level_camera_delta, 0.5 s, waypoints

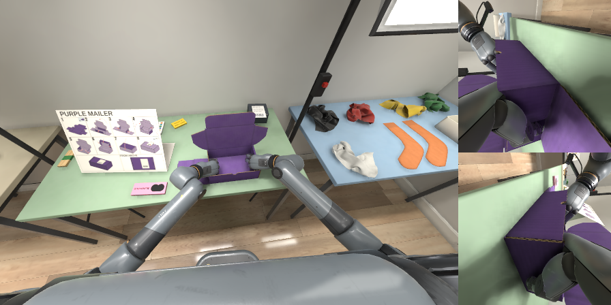R 127 633 442, -4 69 72, -100 1 -6, 4, tips 15 36 122, 24 56 124, 6 58 123, -14 59 120. L -95 639 415, -16 66 73, -98 -5 -17, 0, tips 15 -39 122, 24 -52 124, 6 -52 123, -13 -51 120. Base. Head -4 52. Camera 661, 0 79 62, 100 0 0

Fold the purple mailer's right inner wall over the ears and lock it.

R502494501495498501496t506531484i498480491m500492496r500496499 L497512499501501499500t506466482i499517492m500508496r500503499 B500500500
